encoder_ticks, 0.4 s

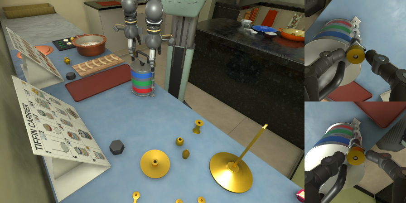R joints 116 30 -123 112 -64 13 -26, 493 -157 1079, 1 0 -100, -97 -25 -1, 30, tips 0 -24 145, 23 102 129, 0 23 146, -23 102 129. L joints 105 4 -113 79 -71 19 -1, 562 -7 1079, 0 0 -100, 97 23 0, 29, tips 0 24 145, 23 -99 133, 0 -22 147, -23 -103 129. Torso joints 867. Base. Camera 1237 248 1456, -70 -26 -67, -37 93 2
3365,2391,648,3322,1321,2195,1755,30,0,-24,145,23,102,129,0,23,146,-23,102,129,3248,2092,763,2951,1238,2265,2034,29,0,24,145,23,-99,133,0,-22,147,-23,-103,129,867,0,0,2048

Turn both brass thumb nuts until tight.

3365,2393,648,3323,1320,2195,1760,20,0,-23,145,23,102,129,0,17,146,-23,102,129,3247,2091,764,2949,1237,2265,2038,7,0,10,141,23,-102,129,0,-2,140,-23,-101,130,867,0,0,2048
